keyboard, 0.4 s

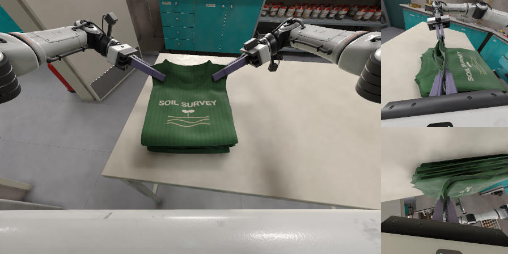R 95 309 449, -86 47 -18, 0 -35 -94, 7. L -106 310 448, 87 46 -17, 0 -35 -94, 8. Base. Head 0 55. Camera 1223, 0 82 57, 100 0 0

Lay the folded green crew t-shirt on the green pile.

R> f14 w2 i1 x1 L> f14 w2 i1 x1
